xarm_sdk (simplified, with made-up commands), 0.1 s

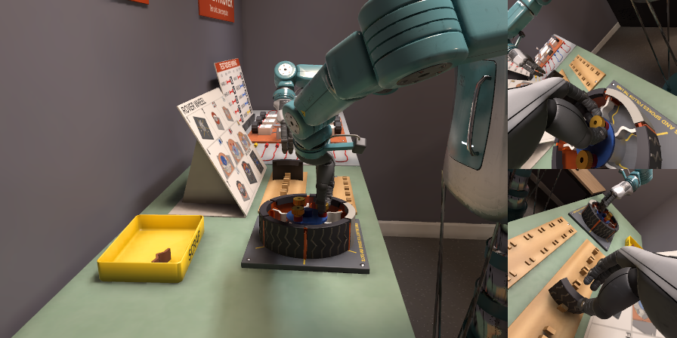R 494 -357 93, 0 0 -100, 1 100 0, 24, tips 15 27 125, 24 66 125, 7 66 125. L 402 52 76, 1 1 -100, 13 99 1, 17, tips 16 -30 124, 23 -62 125, 6 -63 125. Base. Camera 421 888 387, 13 -95 -27, -99 -13 -2
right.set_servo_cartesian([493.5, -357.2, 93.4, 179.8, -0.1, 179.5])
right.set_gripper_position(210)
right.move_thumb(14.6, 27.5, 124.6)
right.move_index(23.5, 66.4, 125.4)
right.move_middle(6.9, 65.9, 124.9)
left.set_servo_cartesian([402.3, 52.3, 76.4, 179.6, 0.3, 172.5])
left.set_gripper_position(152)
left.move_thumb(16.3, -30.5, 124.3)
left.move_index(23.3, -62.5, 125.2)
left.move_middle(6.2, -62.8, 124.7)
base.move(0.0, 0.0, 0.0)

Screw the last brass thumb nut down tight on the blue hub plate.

right.set_servo_cartesian([493.5, -357.5, 93.2, 179.8, -0.1, 179.5])
right.set_gripper_position(209)
right.move_thumb(14.7, 27.6, 124.6)
right.move_index(23.5, 66.7, 125.4)
right.move_middle(6.9, 65.8, 125.0)
left.set_servo_cartesian([403.1, 51.6, 76.5, 179.6, 0.3, 149.5])
left.set_gripper_position(20)
left.move_thumb(15.4, -42.4, 120.9)
left.move_index(22.3, -56.2, 123.3)
left.move_middle(6.2, -59.0, 123.0)
base.move(0.2, -0.2, 0.0)
